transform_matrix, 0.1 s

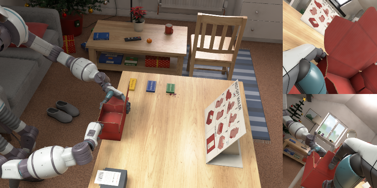R 664 -163 874, 11 61 -79, 9 78 62, 19, tips 22 31 153, 22 86 155, 9 54 93. L 694 100 814, 2 -95 -30, -100 -2 0, 119, tips 17 22 146, 33 -141 147, 7 -138 151. Base. Camera 1028 -1320 2161, -9 76 -64, 99 13 2
right matrix: -0.989 0.094 0.111 0.664 0.142 0.782 0.607 -0.163 -0.030 0.617 -0.787 0.874; gripper: 0.019; thumb: 0.022 0.031 0.153; index: 0.022 0.086 0.155; middle: 0.009 0.054 0.093
left matrix: 0.011 -1.000 0.021 0.694 -0.299 -0.023 -0.954 0.100 0.954 0.004 -0.300 0.814; gripper: 0.119; thumb: 0.017 0.022 0.146; index: 0.033 -0.141 0.147; middle: 0.007 -0.138 0.151
base: 0.000 0.000 0.000

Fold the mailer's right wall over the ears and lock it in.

right matrix: -0.998 0.050 0.038 0.680 0.063 0.836 0.545 -0.142 -0.004 0.546 -0.838 0.881; gripper: 0.020; thumb: 0.022 0.030 0.154; index: 0.022 0.087 0.154; middle: 0.009 0.054 0.094
left matrix: 0.012 -1.000 0.015 0.694 -0.299 -0.018 -0.954 0.100 0.954 0.007 -0.299 0.812; thumb: 0.016 0.012 0.149; index: 0.032 -0.135 0.149; middle: 0.005 -0.128 0.154
